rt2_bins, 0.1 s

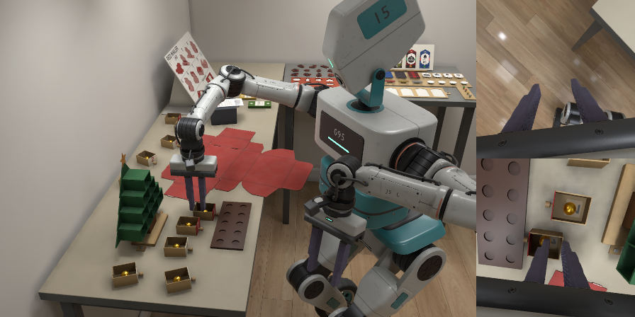R 534 -147 839, 0 0 -100, 85 -52 0, 22. L 374 288 882, 16 6 -98, 35 -94 0, 57. Base. Camera 851 926 1649, -34 -79 -50, -91 41 -3

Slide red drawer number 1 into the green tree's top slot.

0 124 130 135 128 128 128 187 128 128 128 128 128 128 142 128 128 128
